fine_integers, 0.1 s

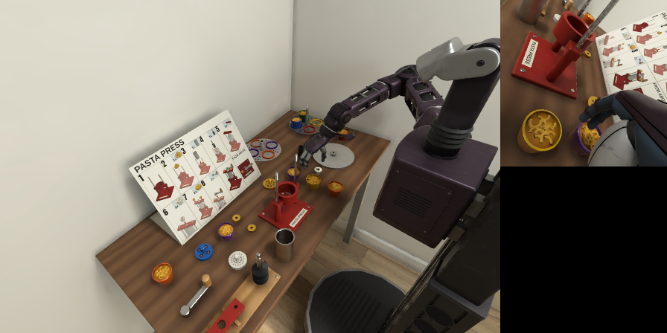R 404 -91 89, 1 0 -100, 39 92 0, 67, tips 12 -1 104, 20 79 106, 5 79 105, -8 34 55, -18 33 50. Base. Camera 0 574 739, 58 -49 -65, -70 -71 -8
40407,-9137,8888,6220,30733,-10,6728,1236,-69,10439,2042,7906,10551,514,7930,10549,-848,3359,5519,-1832,3279,4984,0,0,0

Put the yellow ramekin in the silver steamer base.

38552,-6511,8146,5036,31005,32,6716,1240,-72,10441,2040,7925,10548,511,7948,10550,-859,3377,5441,-1793,3329,4953,6,-5,0
